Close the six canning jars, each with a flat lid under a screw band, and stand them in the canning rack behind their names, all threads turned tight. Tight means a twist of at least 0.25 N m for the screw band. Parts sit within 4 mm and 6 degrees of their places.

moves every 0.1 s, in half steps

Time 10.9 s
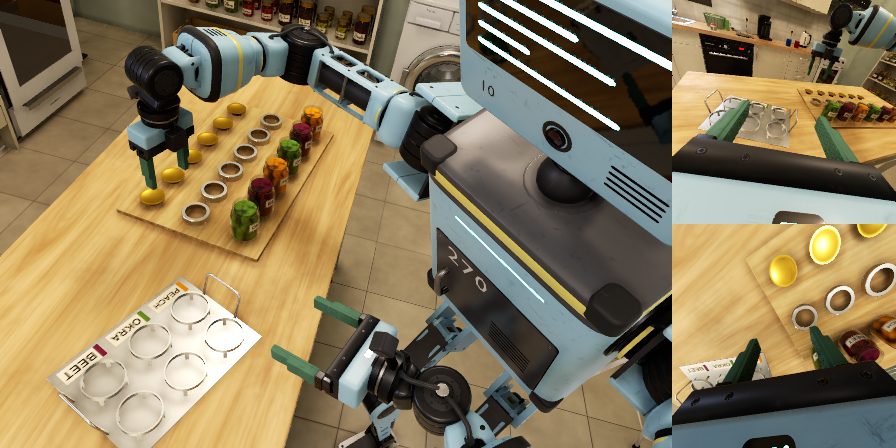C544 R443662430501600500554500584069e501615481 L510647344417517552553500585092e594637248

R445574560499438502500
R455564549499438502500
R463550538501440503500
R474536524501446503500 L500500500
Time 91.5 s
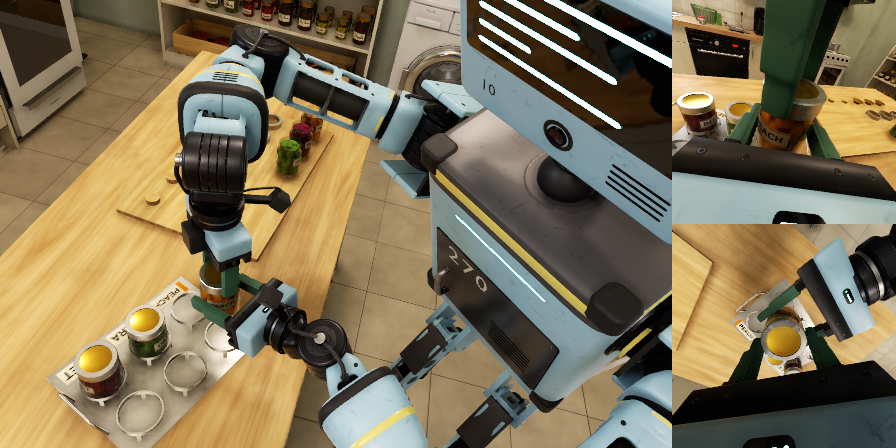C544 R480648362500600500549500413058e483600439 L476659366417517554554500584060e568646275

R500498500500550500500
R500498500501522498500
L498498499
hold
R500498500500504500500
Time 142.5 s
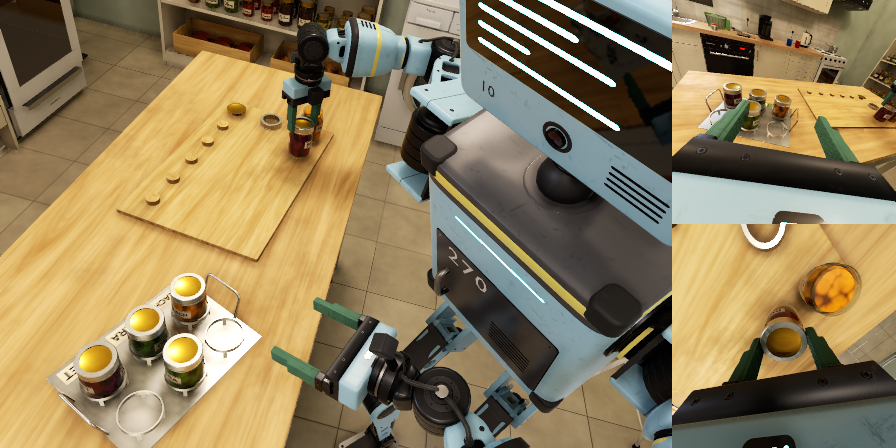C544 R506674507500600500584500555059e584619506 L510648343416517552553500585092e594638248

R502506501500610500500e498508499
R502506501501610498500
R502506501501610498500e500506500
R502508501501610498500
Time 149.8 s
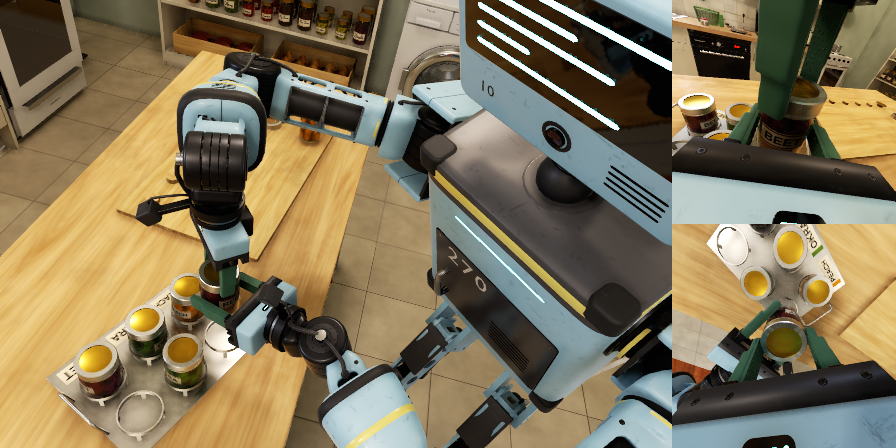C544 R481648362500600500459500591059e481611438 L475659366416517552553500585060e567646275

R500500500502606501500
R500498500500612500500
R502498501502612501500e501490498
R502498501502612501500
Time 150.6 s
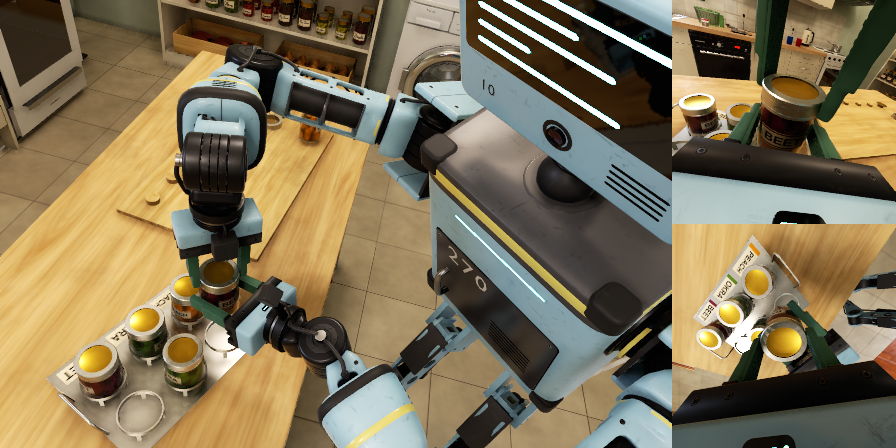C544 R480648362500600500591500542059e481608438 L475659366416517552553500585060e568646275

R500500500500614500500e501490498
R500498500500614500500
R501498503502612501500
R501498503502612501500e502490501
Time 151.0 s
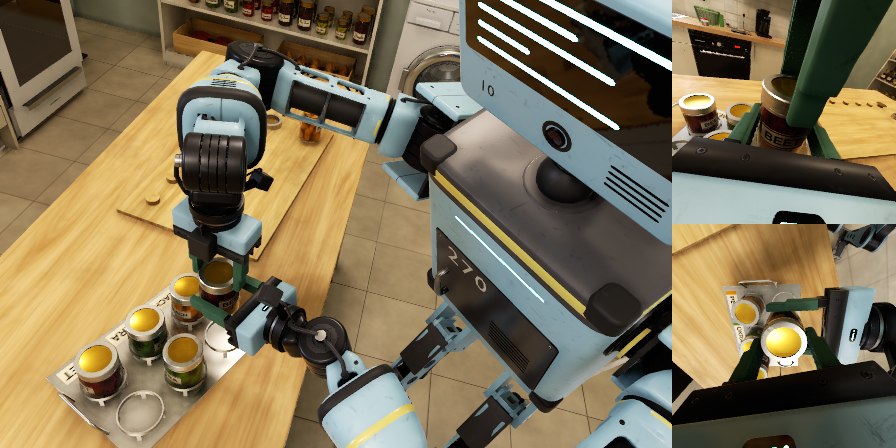C544 R480648362500600500587500451059e482607439 L475659366416517552553500585060e567646275

R500498500502610501500
R500498500500600500500
R500498500500584500500e502490501
R499498502500554500500
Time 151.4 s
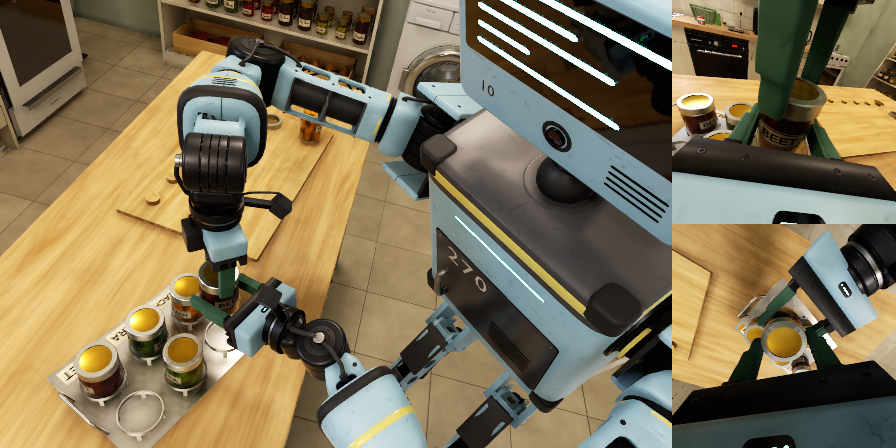C544 R480648362500600500544500410059e482605439 L475659366417517554554500584059e567645275

L500498500500496500504
hold
hold
R500500500
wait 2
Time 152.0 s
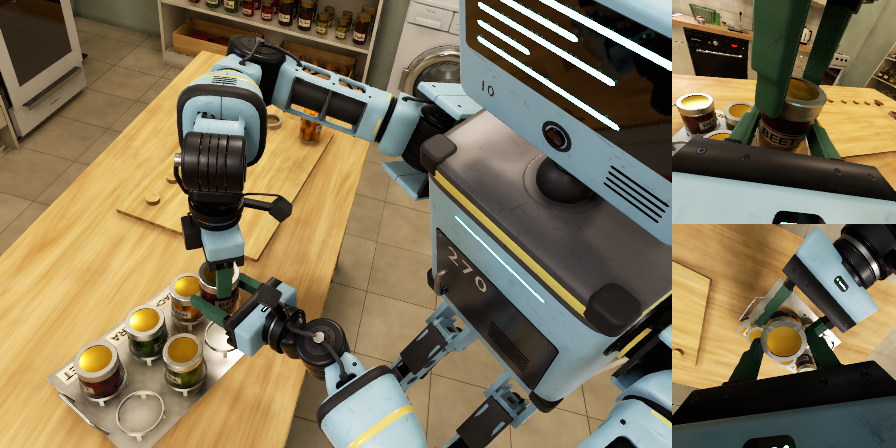C544 R480648362500600500537500407059e482604439 L476659366418518554555500584059e567645275

L499498497500496500515
hold
L500500500
hold
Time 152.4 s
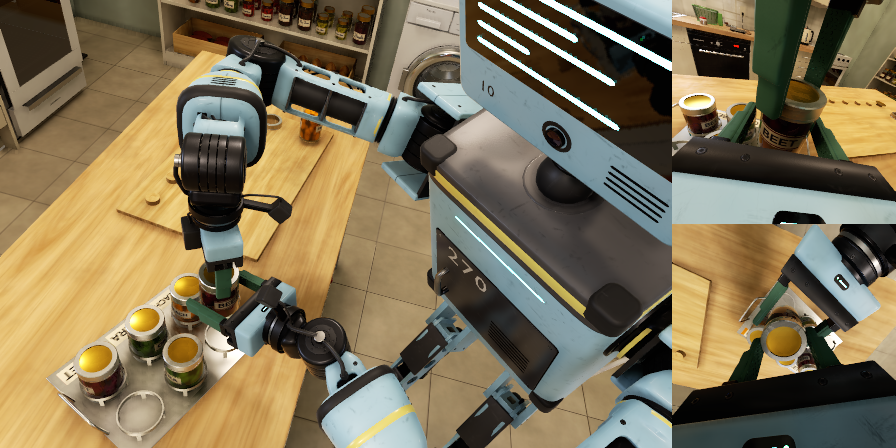C544 R480649362500600500535500406059e482604439 L475659365417518553553500585074e567645275

R500498500500488500500 L507498497502498501518
R500498500500466500500 L519494489
R501498498500438500500 L539488473
R501496498500414500500 L564478459
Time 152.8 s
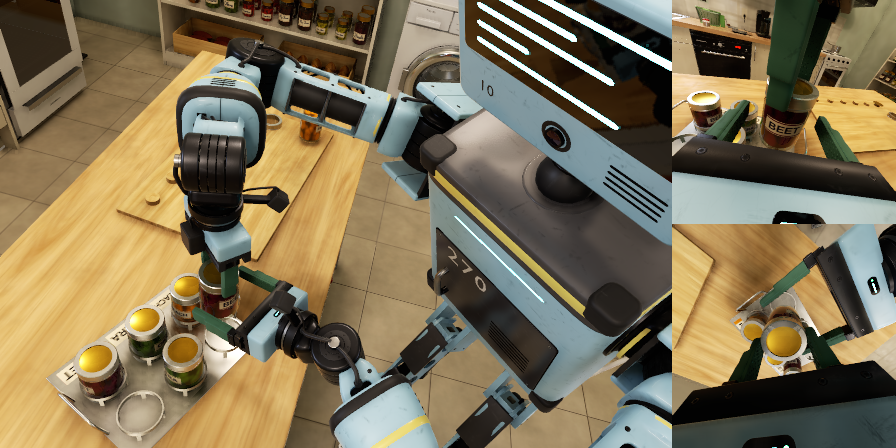C544 R480649362500600500564500423059e482605439 L482657362416517552553500585092e570646271

R499494494500414500500e499500494 L581472448e554478430
R492490487500434500500 L588470444
R478490468500442500500 L589470442
R465492445500434500500 L588474444
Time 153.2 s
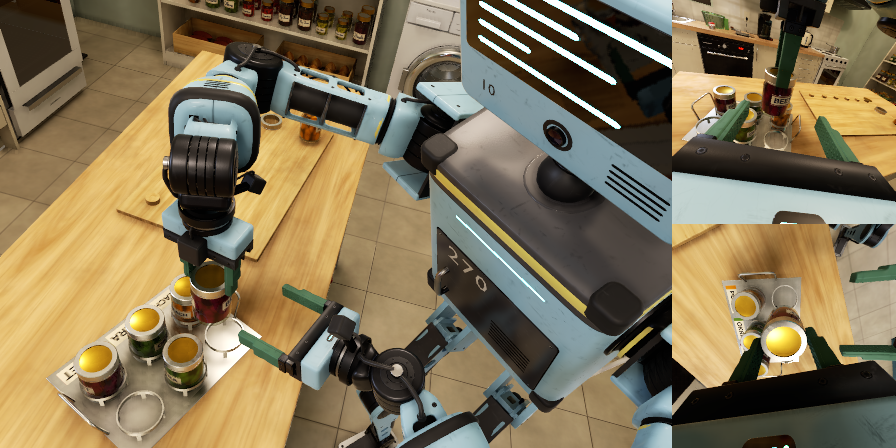C544 R478647359500600500591500459059e481606435 L498651351416517552553500585092e584642256

R452496424500422500500 L572476454
R443504413498418499500e500500411 L548484467e544478467
R439516411497418501500e504502404 L527492482e523482480
R439528411499418502500e510510403 L511496495e510494492
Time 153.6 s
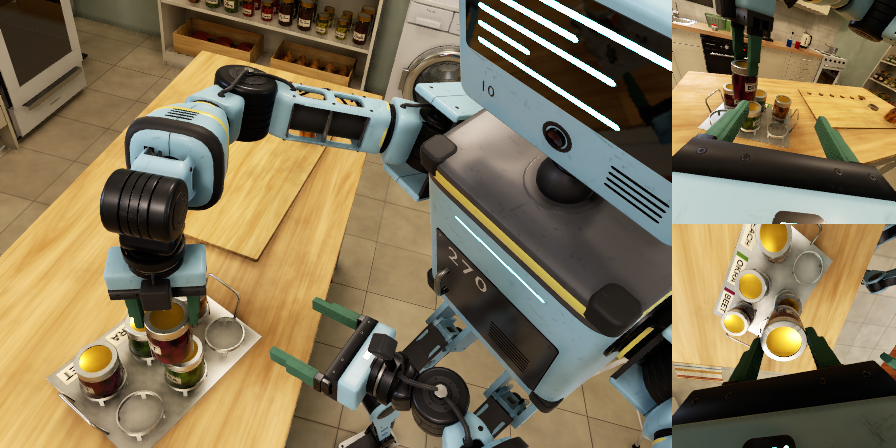C544 R465650339501600500597499525059e481606417 L510648343416517552553500585092e594638248

R447540421499416502500e515516406
R457548438499416502500e516522426
R470552458499418502500e512526450
R484552477499418502500e506526470
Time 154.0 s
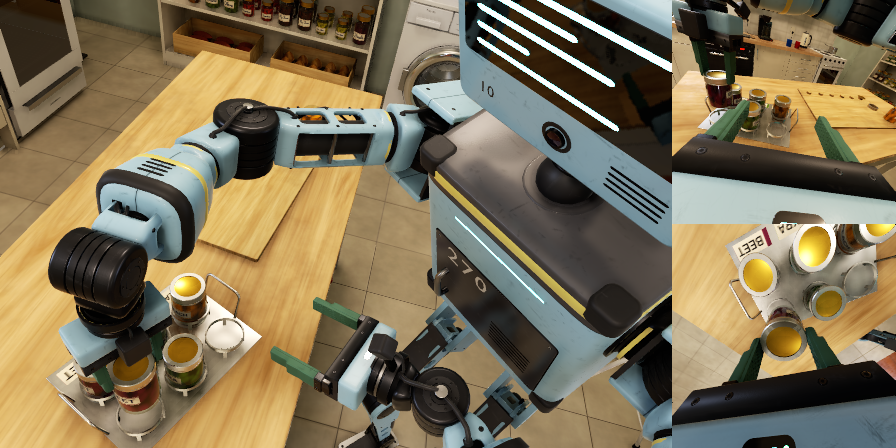C544 R457660327500600501565499576059e484611400 L510648344416517552553500585092e594638248

R492540490497426501500e501520491
R498524496498442499500e501512498
R500512500500464500500e500506500
R500504500
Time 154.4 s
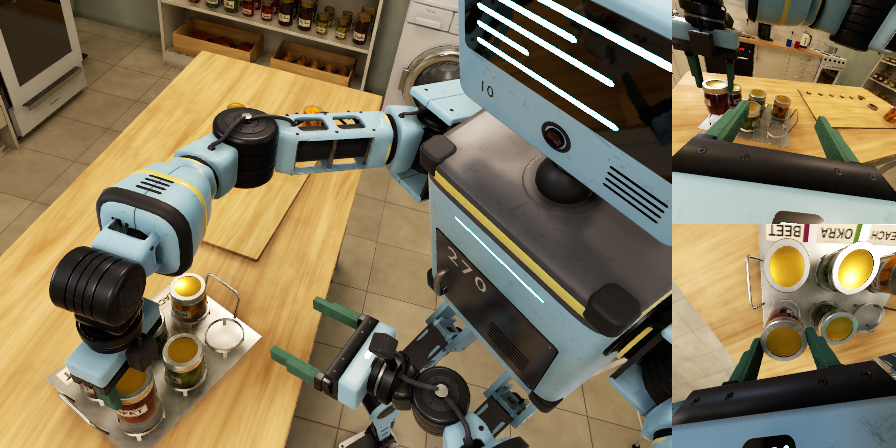C544 R457665326500600500533500595059e484614399 L510648344416517552553500585092e594638248

hold
R500498500500500500500
hold
R500498500
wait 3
R503506499501500503500
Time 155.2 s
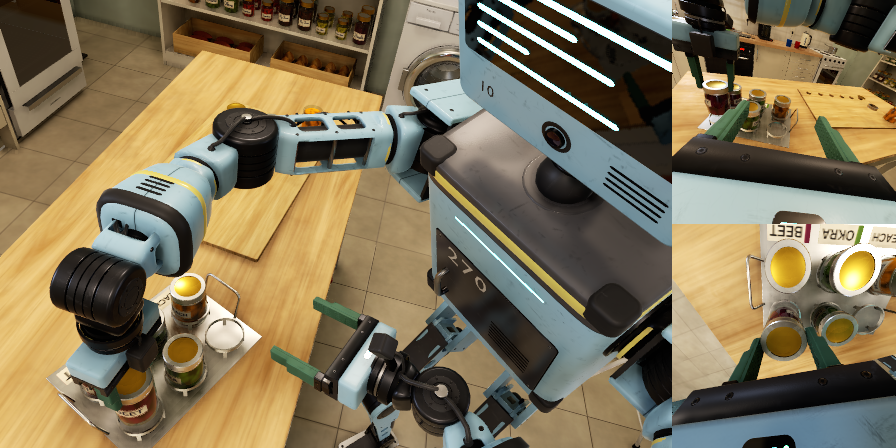C544 R457666326500600500532500595059e484614399 L510648344416517552553500585092e594638248

R504514501502500504500
R504520501
R503518499
R502522501
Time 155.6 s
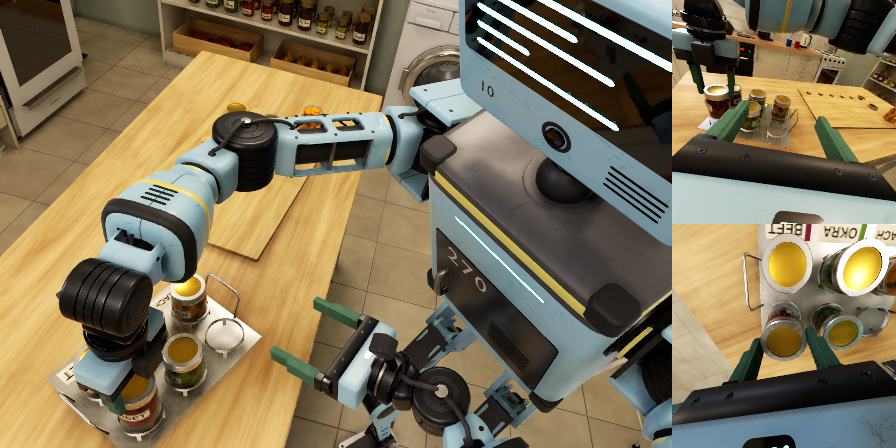C544 R457670326498600501532500595059e484616399 L510648344416517552553500585092e594638248

R500524500
R500524500
R500522500
R502518501
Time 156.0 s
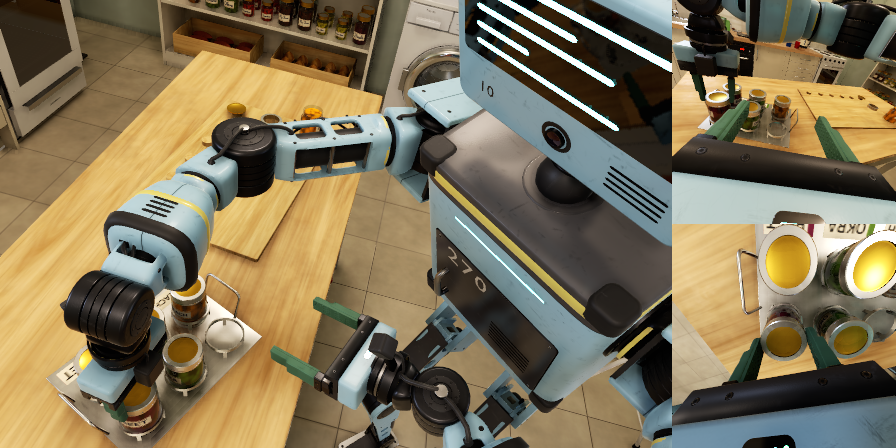C544 R457675326498600501532500595059e484619399 L510648344416517552553500585092e594638248

R502512501
R500504500
hold
hold
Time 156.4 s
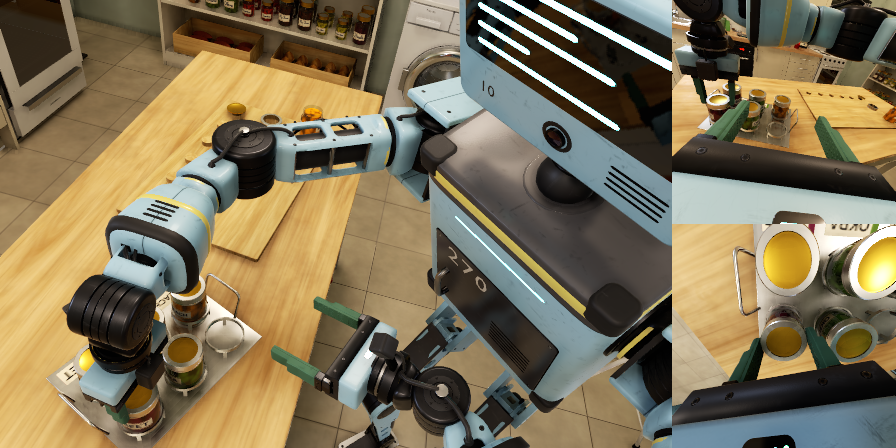C544 R457677326498600501532500595059e484620399 L510648344416517552553500585092e594638248

R500504500500500500510
R500504500500500500509
hold
hold
R500496500
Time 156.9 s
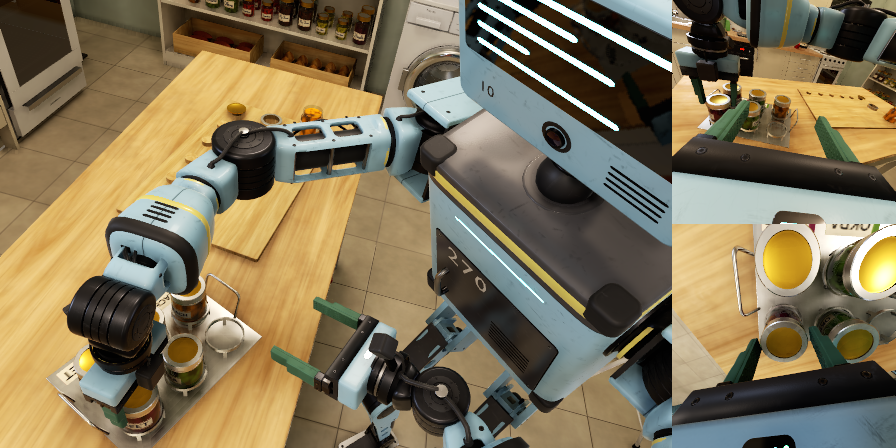C544 R457677326498600501532500595068e484620399 L510648344416517552553500585092e594638248

R500484500498500499500
R501472503499500497500
R499470519499500497500
R498476539e488482543
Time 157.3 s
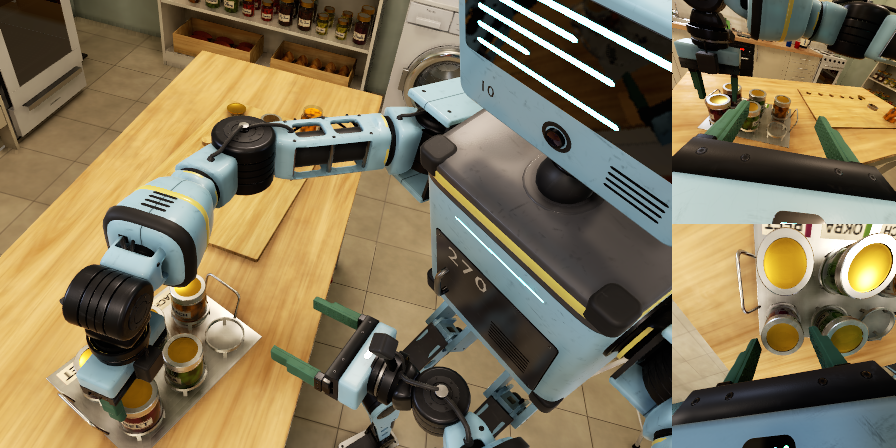C544 R457673327500600500532500595068e484619401 L510648344416517552553500585092e594638248

R492486577
R489490606500502500500
R489496625
R488496632501502498500 L500500500
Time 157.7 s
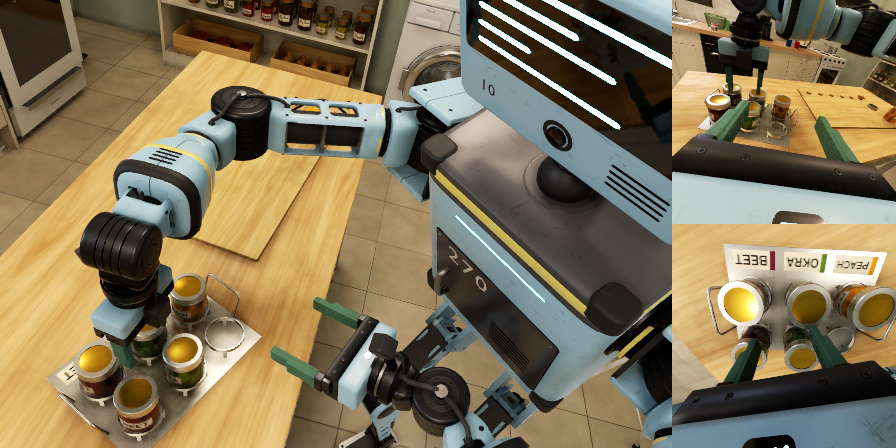C544 R455670348499600500533501594068e480617422 L510648344416517552553500585092e595638248

R489498635e506496624
R489498635e515494621
R488498632e524498615
R488498632499502497500e533500612
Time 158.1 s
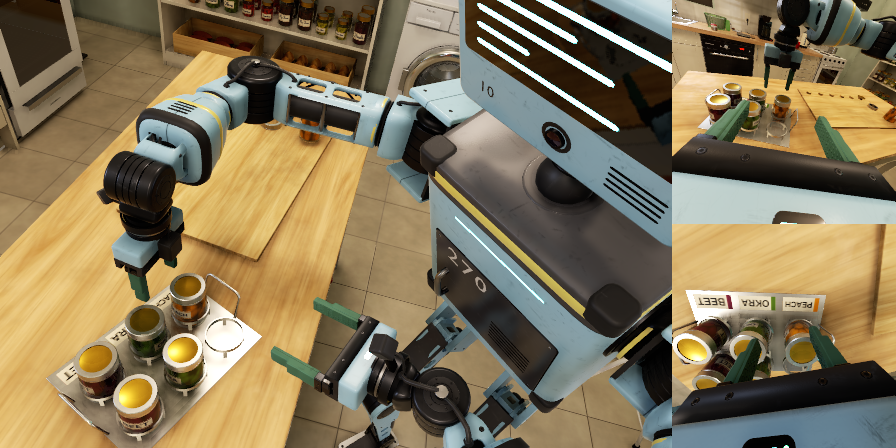C544 R452670376499600500534500594068e483617448 L510648344416517552553500585092e594638248

R488500632e541500607
R487500634e545500598
R488500632e551500592
R488500632500502500500e554500584
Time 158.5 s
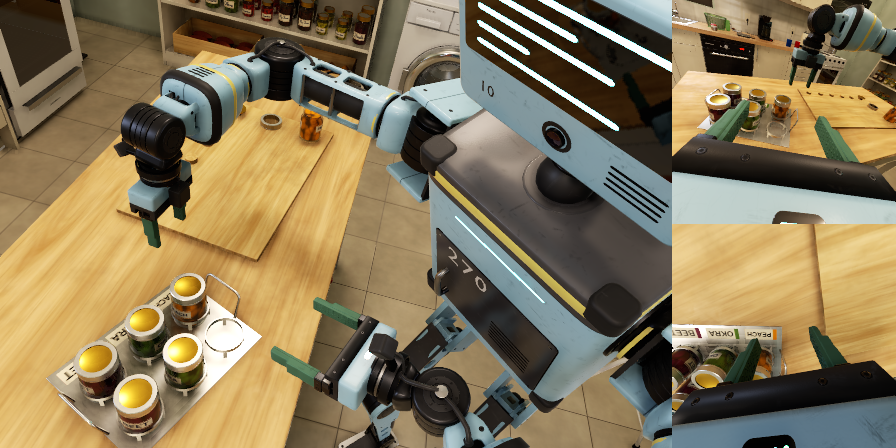C544 R449670405500600500535500594068e493617470 L510648344416517552553500585092e595638248

R487500631
R488500632
R487500634
R486502633
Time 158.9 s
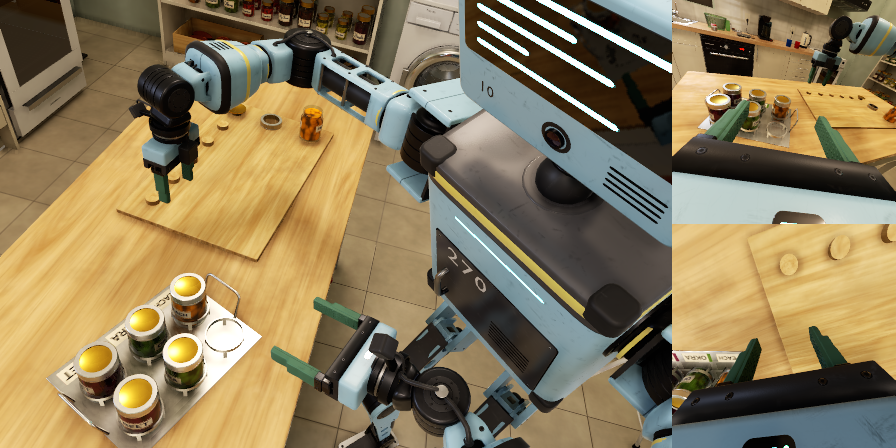C544 R446670434500600500535500594068e505617485 L510648344416517552553500585092e594638248

R487502631502502501500
R487500631
R487502631500502500500
R487502631
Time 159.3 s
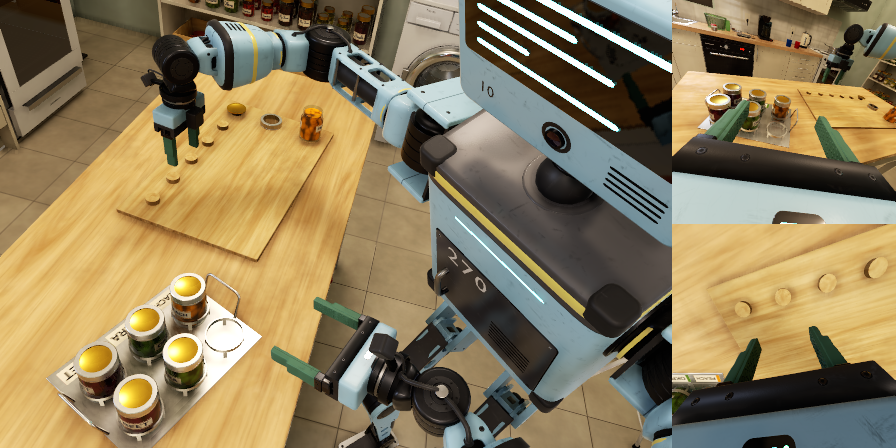C544 R443670462500600500536500593068e515617494 L510648344416517552553500585092e594638248

R486502633
R487504631502502501500
R488506622
R489506606
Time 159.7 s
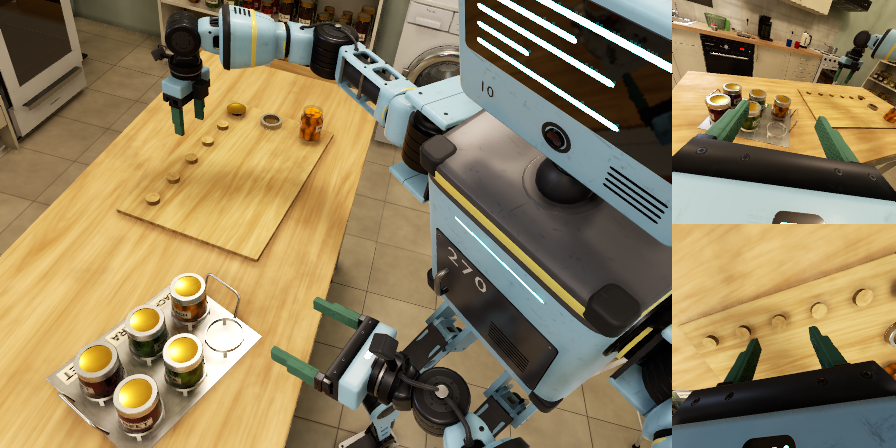C544 R441671490500600499537500593068e518616496 L510648344416517552553500585092e594638248

R491510574
R495512540
R497508515
hold
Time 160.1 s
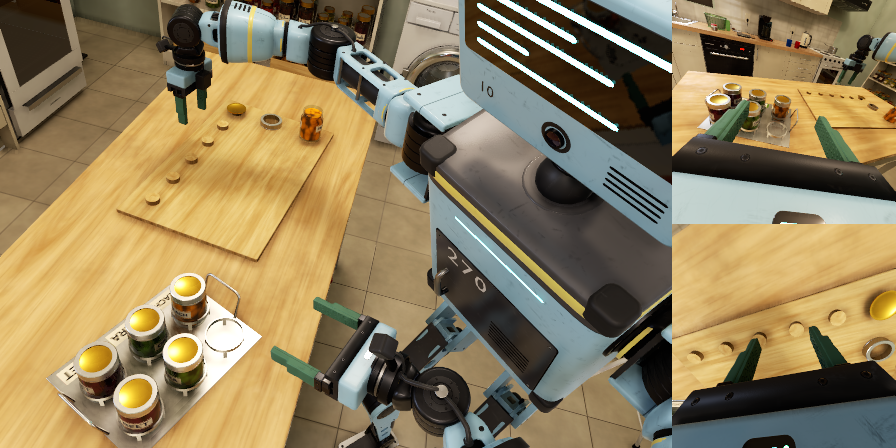C544 R440673501500600500537500593068e517617495 L510648344416517552553500585092e594638248

hold
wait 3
R498500499
hold
hold
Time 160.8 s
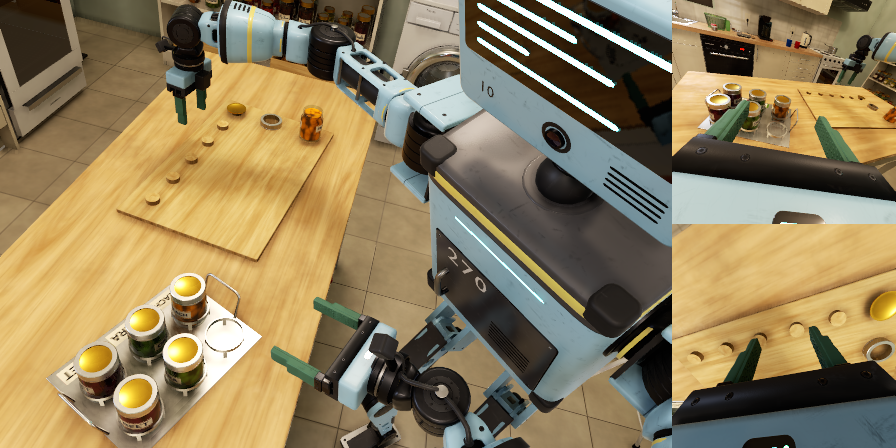C544 R439673501500600500537500593068e517617495 L510648344416517552553500585092e594638248

hold
B497498499
B489491495
B478483490
B469476486
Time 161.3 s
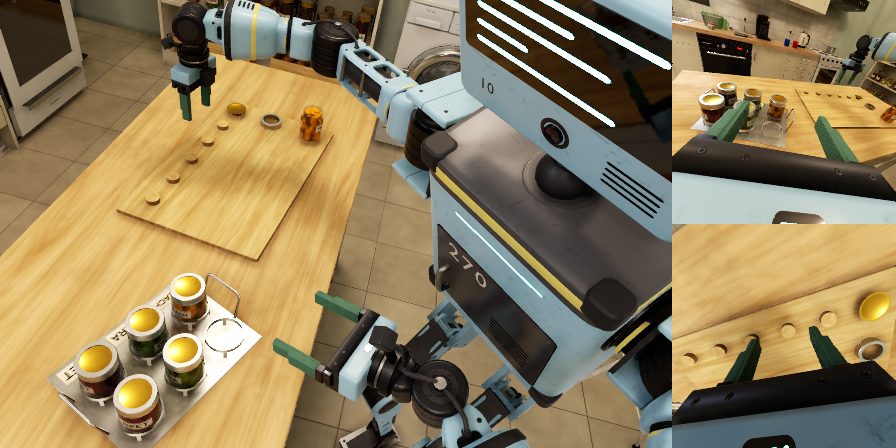C544 R442673508500600501539499592068e520617501 L511648349417517553554499584092e594638254

B463472484
B462471483
B466474485
R499498497 B473480488
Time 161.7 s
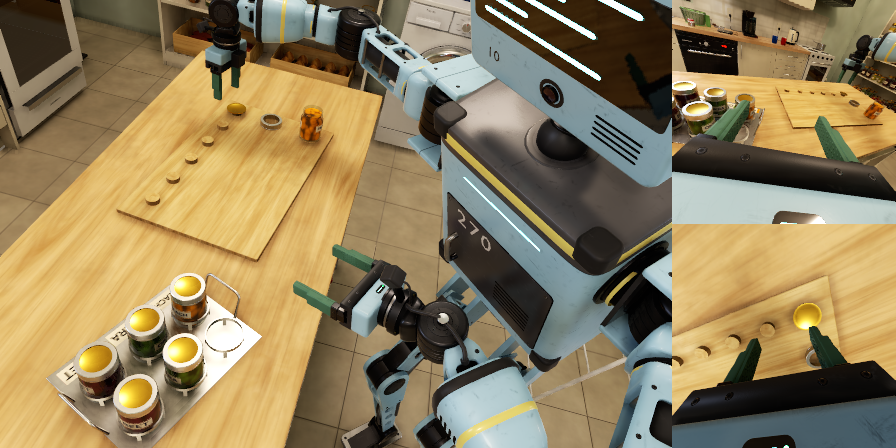C544 R456673536500600500543500590068e533617524 L517647374420517557558500581092e595638273

B483487492
hold
hold
hold
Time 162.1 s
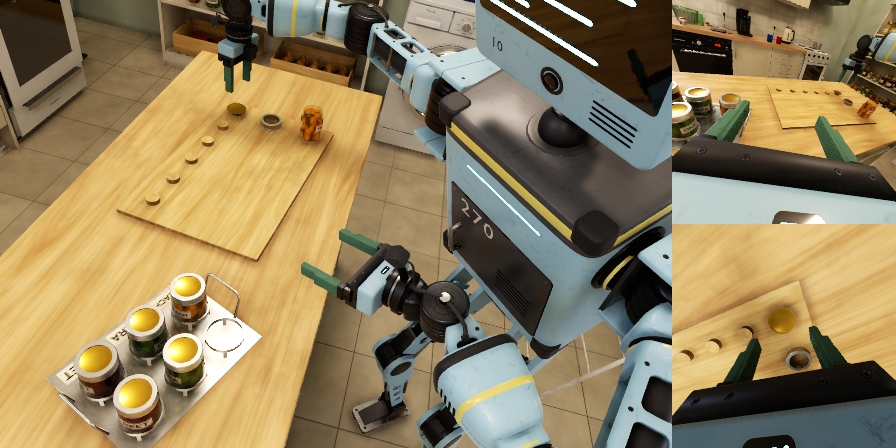C544 R460673543500600500544500590068e537617530 L519648380421517558559500581092e595638278

hold
hold
hold
hold
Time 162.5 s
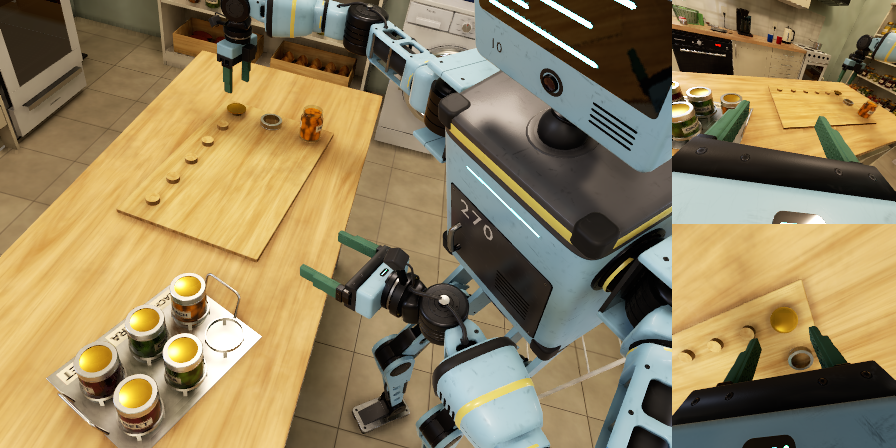C544 R460673542500600500544500590068e537617530 L518648380421517558559500581092e595638278

hold
hold
hold
R500512500
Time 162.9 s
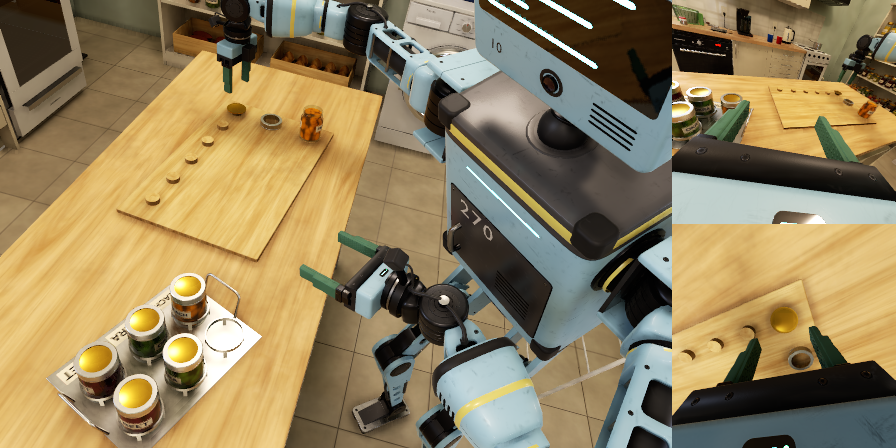C544 R460673542500600500544500590068e537617530 L518648380421517558559500581092e595638278

R500524500
R499540502
R501548503
R501540503500502500500
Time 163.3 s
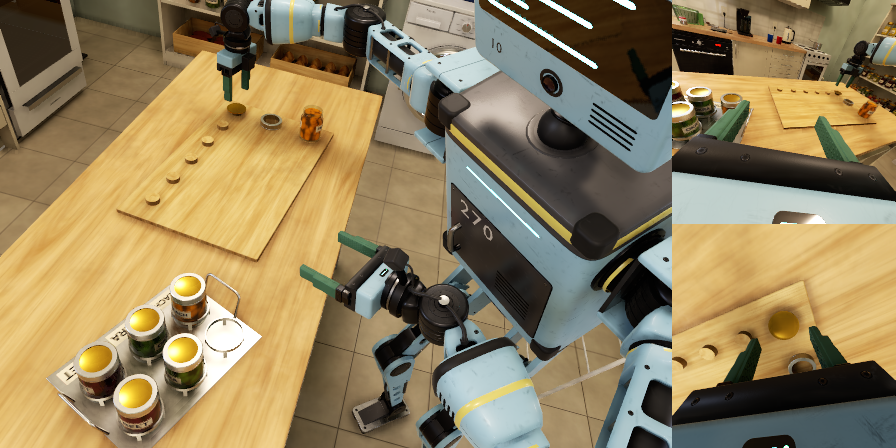C544 R460679542500600500544500590068e536617530 L518648380421517558559500581092e595638278

R499526502
hold
hold
R500500500
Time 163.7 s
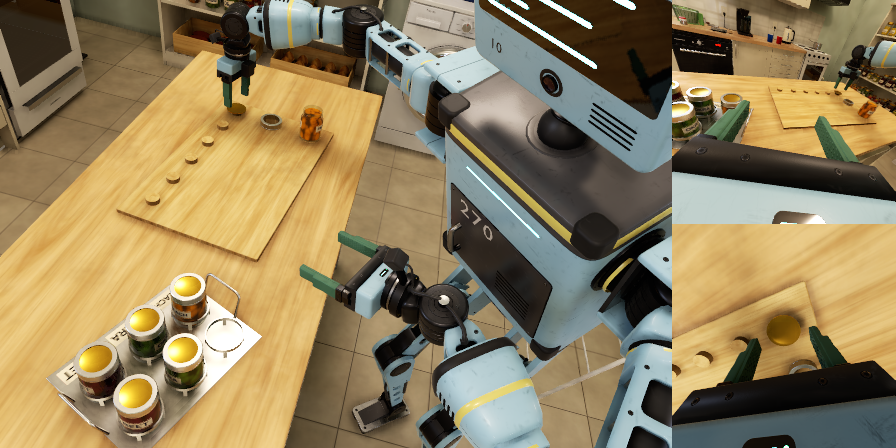C544 R460684543500600500545500589068e536618529 L518648380421517558559500581092e595638278

hold
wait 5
R501512498
R501522498
R499528497
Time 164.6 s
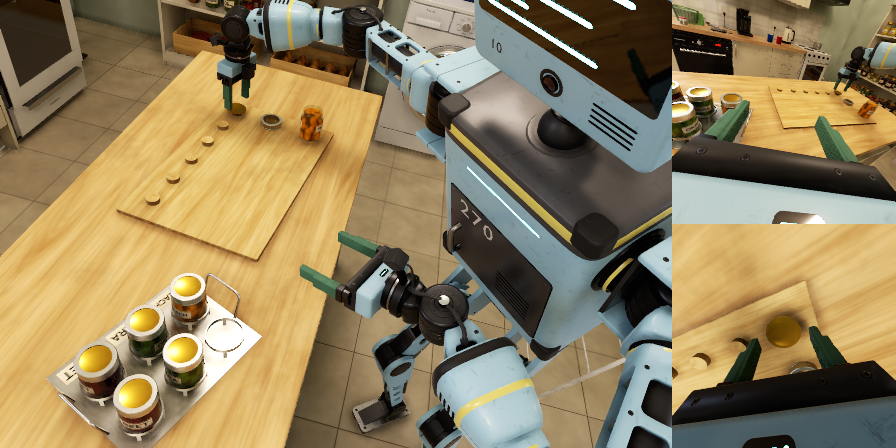C544 R460686542500600500545500589068e536618529 L518648380421517558559500581092e595638278

R498526499
R500520500
R502510501
R500504500
